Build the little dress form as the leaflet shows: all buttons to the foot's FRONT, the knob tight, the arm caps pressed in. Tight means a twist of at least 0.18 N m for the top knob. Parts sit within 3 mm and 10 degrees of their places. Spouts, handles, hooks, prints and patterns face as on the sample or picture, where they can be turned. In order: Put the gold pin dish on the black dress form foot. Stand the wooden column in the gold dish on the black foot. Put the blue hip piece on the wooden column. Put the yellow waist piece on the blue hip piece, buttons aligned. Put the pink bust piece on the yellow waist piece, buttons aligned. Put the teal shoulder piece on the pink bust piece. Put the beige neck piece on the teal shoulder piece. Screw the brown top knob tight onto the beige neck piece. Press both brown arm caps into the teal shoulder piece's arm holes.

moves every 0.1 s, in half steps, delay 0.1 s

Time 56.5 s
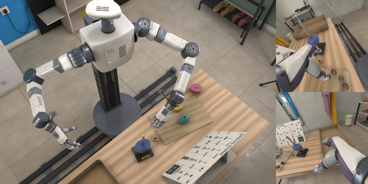C557 R417845401574564522529500404096t515488623i521606624m504606625r487607622l472604602e345821490 L537880447481597514564502577088t515505624i521402626m504401625r488401622l472401605e592810529

L514506536496538493500e504498510
L515508535494538494500
L515510535495538496500
L517508534495540496500
L518508531495540496500
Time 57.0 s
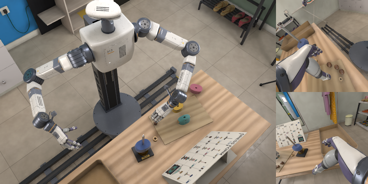C557 R417845401574564522529500404096t515488623i521606624m504606625r487607622l472604602e345821490 L542882456491599514587501550088t515505624i521402626m504401625r488401622l472401605e593810532

L519508530498540497500
L522508531499540498500
L523508528499540498500
L523510528499538498500
L523510525502538499500
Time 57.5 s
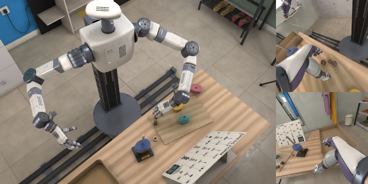C557 R417845401574564522529500404096t515488623i521606624m504606625r487607622l472604602e345821490 L548884464498599514599500517088t515505624i521402626m504401625r488401622l472401605e592811532

L525510524502540499500e496496483
L527510523503540498500e496492479
L528510522504538500500
L527510521504538500500
L529512519506540498500
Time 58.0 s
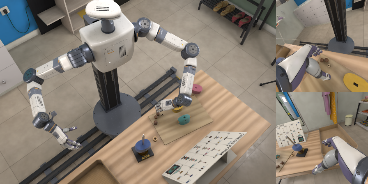C557 R417845401574564522529500404096t515488623i521606624m504606625r487607622l472604602e345820490 L555887470503599516598500481088t515505624i521402626m504401625r488401622l472401605e591810528

L530512517505540497500
L530510517507538496500
L530510517507538496500
L531512516507538496500
L531512516508538495500e492492472
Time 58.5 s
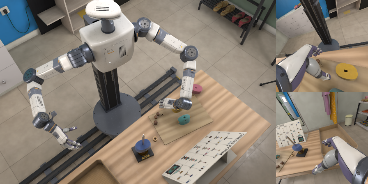C557 R417845401574564522529500404096t515488623i521606624m504606625r487607622l472604602e345821490 L563889475512597518585499448088t515505624i521402626m504401625r488401622l472401605e589810522

L531512516507538493500
L533510515507538493500
L532512513507538493500
L532512513507538493500
L527510513507534493500
